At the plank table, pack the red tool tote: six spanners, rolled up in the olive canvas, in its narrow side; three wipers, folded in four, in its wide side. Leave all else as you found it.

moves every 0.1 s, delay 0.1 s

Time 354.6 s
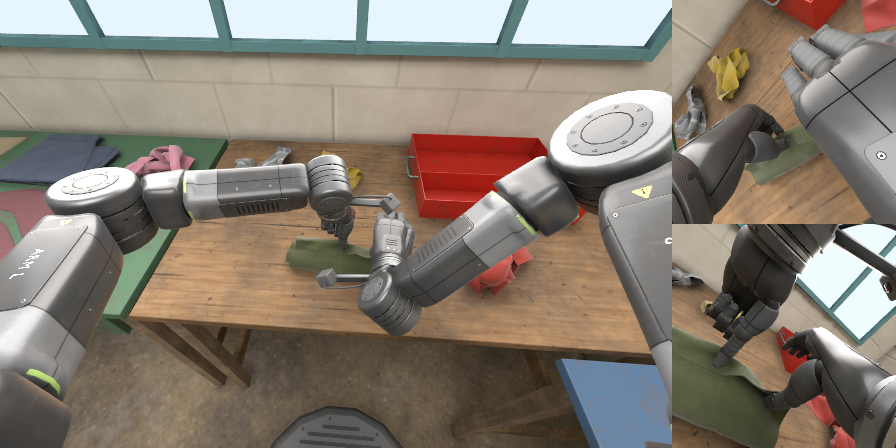C549 R526621345512582556516443581080t515499625i521594625m504594626r488595622l473593608e571542308 L503627343493595470478469407000t515448622i515434625m506455563r490457556l478458551e424567315 E504546

R508504513
R508506513e499498500
R508508512e494496501
R507508511e494498501 Le500498500
R506507510e494498501
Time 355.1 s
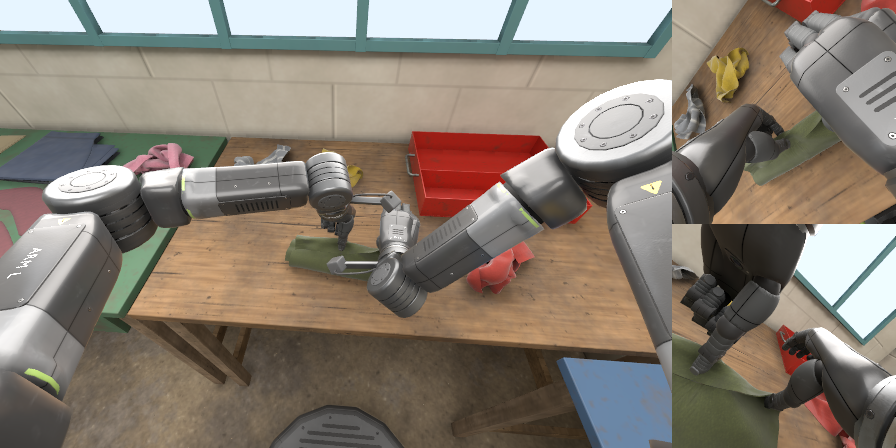C549 R530623352512582556516443581080t515499625i521594625m504594626r488595622l473593608e572539307 L503626343493595470478469407000t515448622i515434625m506455563r490457556l478458551e424566315 E504546

R505505507e494499501 Le501497499
R504506504e496501501
hold
R501502499500500500500
hold
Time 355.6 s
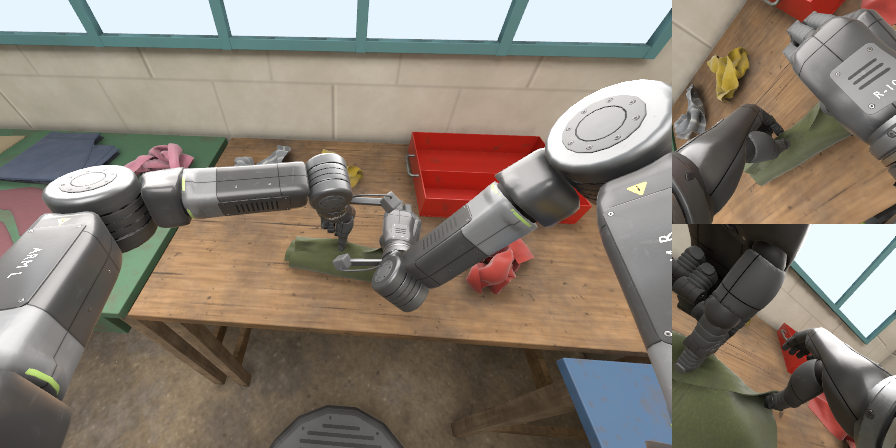C549 R532627355512582556516443581080t515499625i521594625m504594626r488595622l473593608e570539307 L503626343493595470478469407000t515448622i515434625m506455563r490457556l478458551e424566315 E504546

hold
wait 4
L499499499500500498500
L499500499500499497500
L499501501501498495500
L499502502501498494500t505471483i506532486
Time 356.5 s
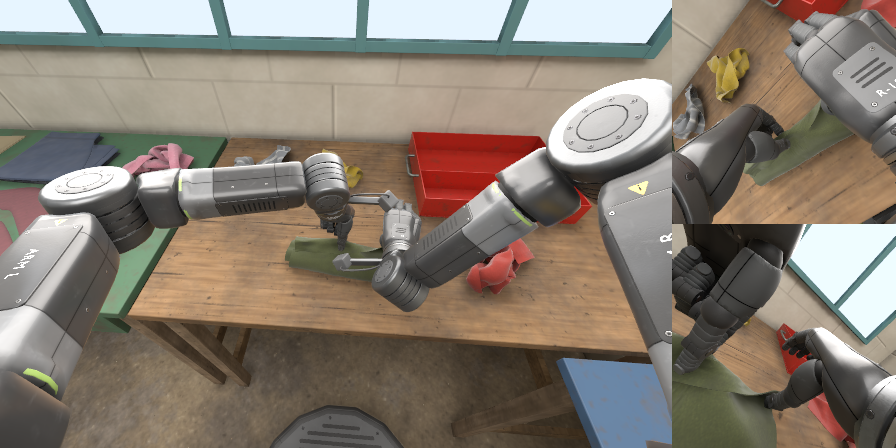C549 R532626355511582556516443580080t515499625i521594625m504594625r488595622l473593608e570539307 L503626343495595470478470407000t515448622i515434625m506455563r490457556l478458551e423567314 E504546

L499503503501499494500t504476487i505527490
L500503504501499495500t503479489i504524491
L501502506502499496500t501487493i502520493m500500502r500501502l500501501
L502501507501499497500t498506500i498511498m500501503r500501503l501501503
L502502507501499497500t500517501i500503500m500501510r500502508l501502507
